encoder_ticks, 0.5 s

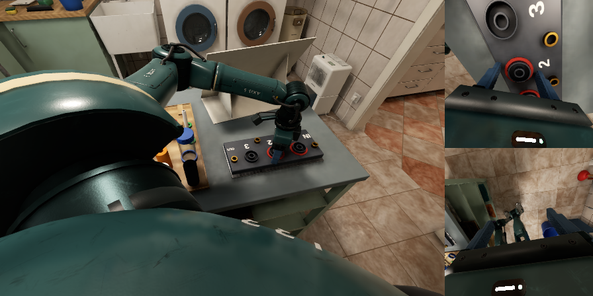R joints 0 122 12 124 -58 81 -122, 327 -336 294, 1 -1 -100, -38 -92 1, 110. L joints 75 49 -92 95 -101 79 -10, 473 246 43, 0 0 -100, 85 53 0, 72. Torso joints 435. Base. Head 50 49. Camera 80 59 520, 42 50 -76, 76 -65 0
2045,3436,2183,3458,1387,2970,654,110,2906,2603,1007,3133,899,2944,1935,72,435,0,0,2048,2612,2608

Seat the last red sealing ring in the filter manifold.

2046,3436,2184,3459,1387,2970,655,110,2978,2678,1054,3216,961,3040,1980,72,435,0,0,2048,2610,2608
